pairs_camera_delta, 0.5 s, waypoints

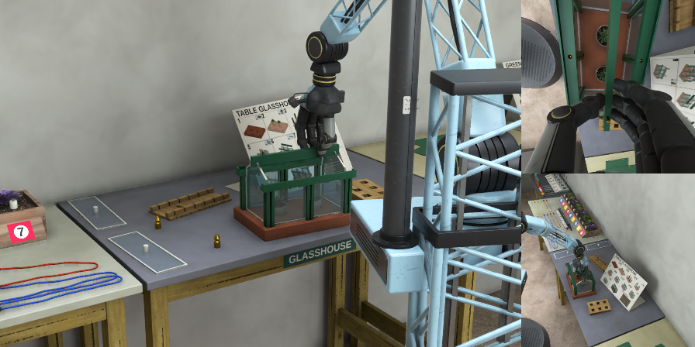R 154 -72 2146, -6 91 40, -45 -38 81, 5, tips 0 -15 175, 30 14 178, 0 13 178, -30 13 177. Base. Camera 792, -1 -95 -31

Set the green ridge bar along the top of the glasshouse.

position x=-1 y=+8 z=+4 rotation rx=+0.0 ry=+0.0 rz=+0.1 grip=-5 thumb thumb_x=+0 thumb_y=+32 thumb_z=-18 index index_x=+0 index_y=-19 index_z=-8 middle middle_x=+0 middle_y=-20 middle_z=-9 ring ring_x=+0 ring_y=-17 ring_z=-8
